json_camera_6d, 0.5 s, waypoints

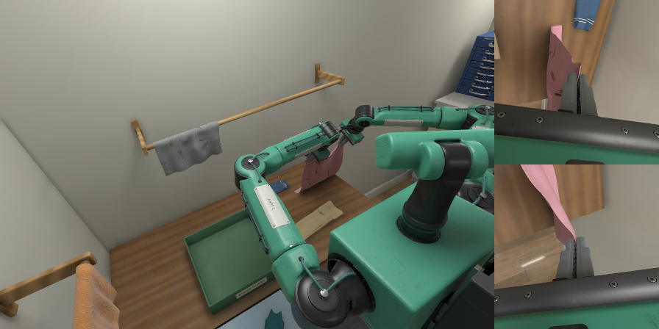R 455 -103 1189, -12 46 88, -46 -81 36, 2. L 288 -27 1130, -11 45 88, -46 -81 36, 2. Base. Camera 1730, -13 -79 -60
{"right": {"position": [0.455, -0.103, 1.189], "rotation": [-0.879, 0.365, -0.307, -0.462, -0.811, 0.359], "gripper": 0.002}, "left": {"position": [0.288, -0.027, 1.130], "rotation": [-0.881, 0.369, -0.294, -0.460, -0.811, 0.361], "gripper": 0.002}, "base": [0.000, 0.000, 0.000]}

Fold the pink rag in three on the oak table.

{"right": {"position": [0.473, -0.067, 1.179], "rotation": [-0.879, 0.364, -0.308, -0.468, -0.784, 0.409], "gripper": 0.002}, "left": {"position": [0.306, 0.009, 1.120], "rotation": [-0.881, 0.370, -0.295, -0.467, -0.782, 0.414], "gripper": 0.003}, "base": [0.000, 0.000, 0.000]}
